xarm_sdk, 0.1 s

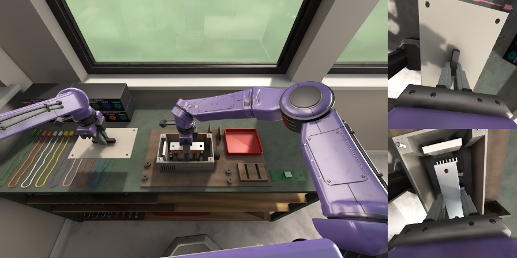R 514 -16 121, 0 0 -100, 100 -10 0, 39. L 537 319 180, 0 0 -100, 100 -9 0, 13. Base. Head -6 52. Camera 126 -7 726, 62 -6 -78, -10 -100 0
right.set_servo_cartesian([514.3, -15.9, 121.1, -180.0, 0.1, 84.4])
right.set_gripper_position(356)
left.set_servo_cartesian([537.1, 319.0, 179.7, 180.0, 0.0, 84.7])
left.set_gripper_position(121)
base.move(0.0, 0.0, 0.0)
head.move(-5.7, 51.5)

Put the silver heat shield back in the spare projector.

right.set_servo_cartesian([513.9, -15.6, 107.4, -180.1, 0.1, 84.4])
right.set_gripper_position(307)
left.set_servo_cartesian([537.1, 318.9, 180.4, 180.0, 0.0, 84.7])
left.set_gripper_position(67)
